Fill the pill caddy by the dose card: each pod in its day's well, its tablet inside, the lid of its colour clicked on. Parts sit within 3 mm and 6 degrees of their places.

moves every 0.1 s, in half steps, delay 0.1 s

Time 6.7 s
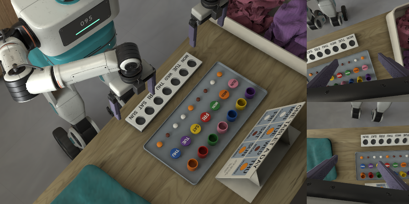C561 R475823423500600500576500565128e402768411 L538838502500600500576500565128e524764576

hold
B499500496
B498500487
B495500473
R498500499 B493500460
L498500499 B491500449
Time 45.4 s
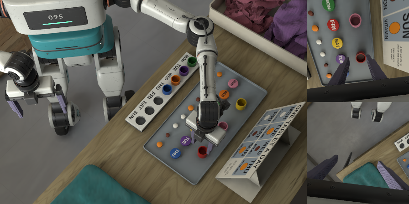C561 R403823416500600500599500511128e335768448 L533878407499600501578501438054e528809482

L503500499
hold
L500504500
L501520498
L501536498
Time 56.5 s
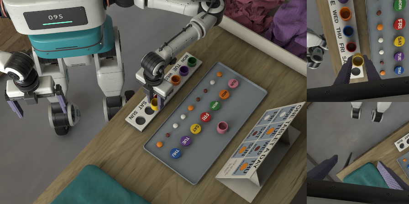C561 R403823416500600500599500511128e336768448 L486875451501600500578499438036e539811505

L479516498
L493518500
hold
L500504500
hold
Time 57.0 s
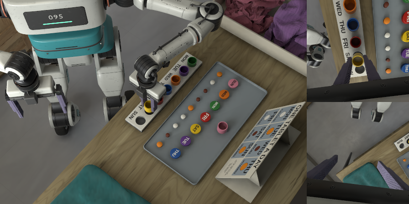C561 R403823417500600500599500511128e336768448 L485878450500600500578500438036e539813503

hold
L500508500
L502516501
L502522501
L500522500
L500522500
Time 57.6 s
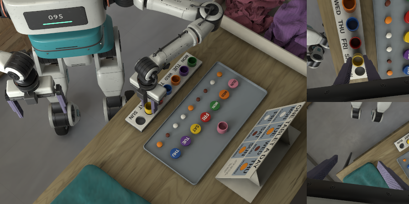C561 R403823417500600500599500511128e336768448 L485883451500600500578500438036e539814503

L500520500
L500512500
L500504500
hold
hold
L500502500500500500518
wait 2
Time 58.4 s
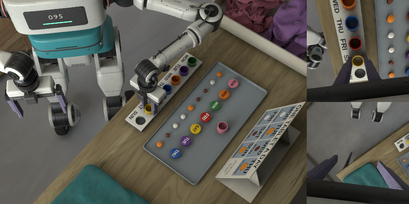C561 R403823417500600500599500511128e336768448 L485885451500600499578500438036e539815503

hold
hold
hold
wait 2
L501478498
L508456498
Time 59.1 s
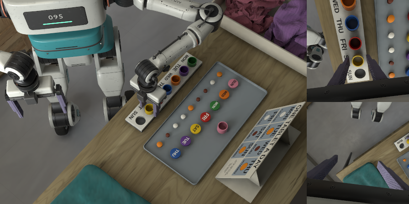C561 R403823416500600500599500511128e336768448 L485883450500600500578500438054e539814503

L541458489
L572474479
L592490475
L597500474
L598506472
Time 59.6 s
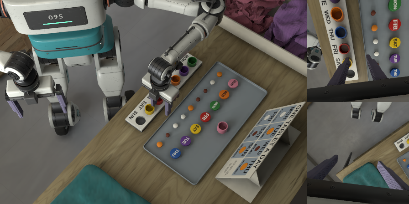C561 R403823417500600500599500511128e336768448 L501877446500600500578500438054e541811511

L597506471
L598504472
L598502472e502490501
L598502472e499494494
L598500472e497500486
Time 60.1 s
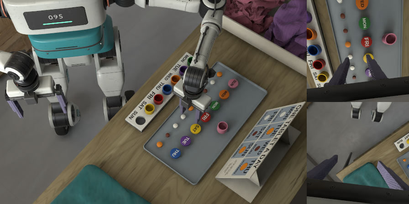C561 R403823417500600500599500511128e335768448 L531878438499600500578501438054e541810512

L594502474
L588500473
L569500479
L548500486
L523500491
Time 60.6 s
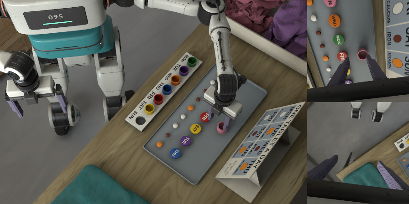C561 R403823416500600500599500511128e335768448 L551878432499600500578501438054e540811506

hold
L501500498
L500500500500500500500
hold
L500502500
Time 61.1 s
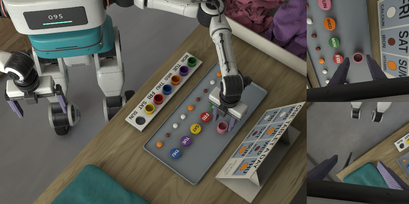C561 R403823416500600500599500511128e335768448 L552878432500600500578500438054e540811506

L500518500
L501536498
L501538498
L500526500
L499512502
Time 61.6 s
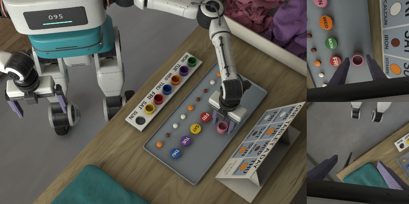C561 R403823416500600500599500511128e335768448 L552885431500600500578500438054e540813505

hold
hold
L500500500500500500460
L500500500500500500460
L500500500500500500460
L498500499500500500460
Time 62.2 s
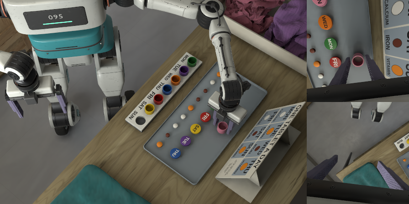C561 R403823417500600500599500511128e335768448 L552885432500600500578500438037e540813506

L498500499500500500490
L500500500500500500490
L500496500500500500490
L500470500
L493444500
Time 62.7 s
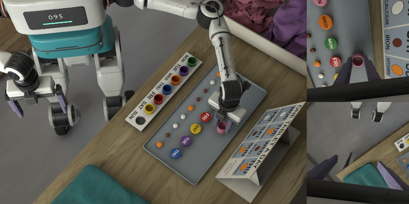C561 R403823416500600500599500511128e335768448 L552881431500600500578500438036e540812506

L458444505
L420460509
L397482513e504492512
L387494514e502492501
L385500514
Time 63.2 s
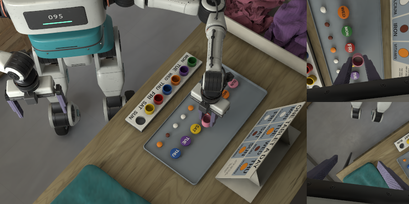C561 R403823417500600500599500510128e336768448 L531874434501600499578499438036e541810508

L385502514
L387502514
L386502512
L386500512
L387500514
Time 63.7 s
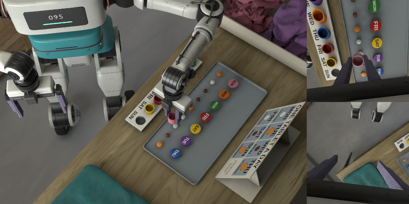C561 R403823416500600500599500511128e336769448 L497874437500600499578499438036e539811502

L393500512
L403502512e475500447
L424508509e481502461
L449510504
L476516503
